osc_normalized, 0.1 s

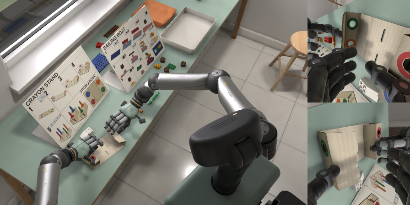R 621 -85 85, 2 82 -58, 1 58 82, 72, tips 0 -39 145, 23 51 147, 0 50 147, -23 50 146. L 631 28 75, 9 -82 -56, -4 56 -83, 13, tips 0 19 147, 23 -11 147, 0 -11 147, -23 -11 147. Base. Camera -32 379 1336, 41 -45 -79, -71 -71 3

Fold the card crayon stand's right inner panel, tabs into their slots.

[0.000, 0.021, 0.001, 0.015, -0.006, -0.002, -0.04, 0.000, -0.011, 0.001, 0.000, 0.000, 0.000, 0.000, 0.000, 0.000, 0.000, 0.000, 0.000, 0.000, 0.002, 0.000, 0.000, 0.000, 0.000, 0.72, 0.000, -0.007, 0.000, 0.000, 0.000, 0.000, 0.000, 0.000, 0.000, 0.000, 0.000, 0.000, 0.000, 0.000, 0.000]
